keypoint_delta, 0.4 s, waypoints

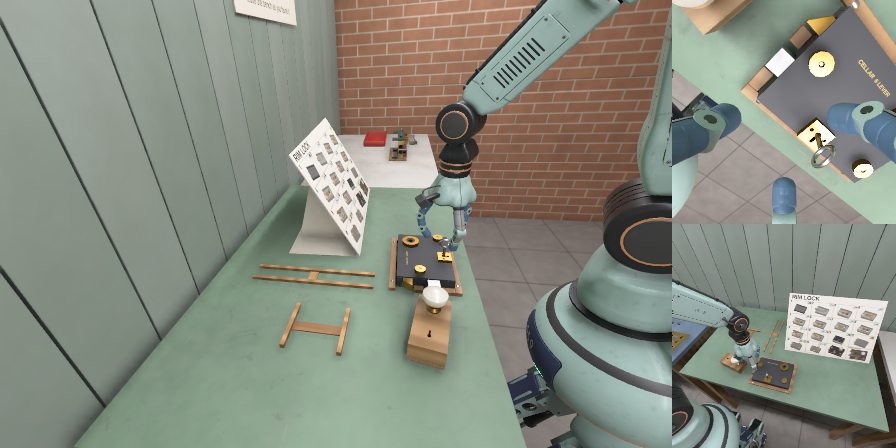R 229 372 581, 1 100 1, -6 -1 100, 63, tips 0 -40 146, 34 20 147, -34 20 147. Base. Camera 524, -3 49 87, 100 6 0

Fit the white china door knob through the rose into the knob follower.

R467496422522499499473500498t500500500i500500500m500500500
